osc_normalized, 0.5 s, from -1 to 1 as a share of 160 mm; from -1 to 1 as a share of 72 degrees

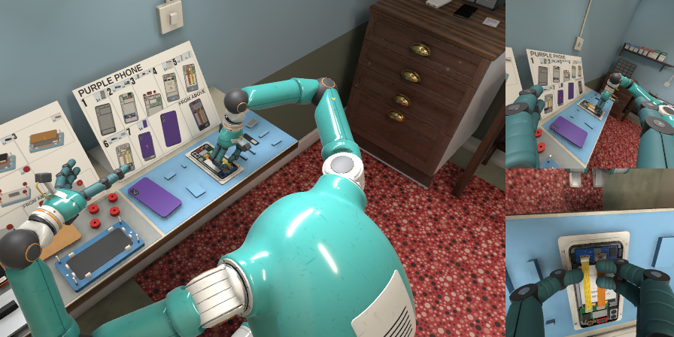R 462 -132 17, 1 16 -99, 1 99 16, 14, tips 0 -16 129, 12 15 131, -12 15 130. L 448 269 290, 42 -91 -7, -85 -42 31, 126, tips 0 75 145, 12 -74 147, -12 -74 147. Base. Camera -226 504 967, 47 -52 -72, -71 -70 4

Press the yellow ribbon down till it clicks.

[0.018, -0.030, 0.037, -0.019, -0.001, -0.004, 0.77, 0.000, 0.000, 0.000, 0.000, 0.000, 0.000, 0.000, 0.000, 0.000, 0.000, 0.000, 0.000, 0.000, 0.000, 0.000, -1.00, 0.000, 0.000, 0.000, 0.000, 0.000, 0.000, 0.000, 0.000, 0.000, 0.000, 0.000, 0.000]
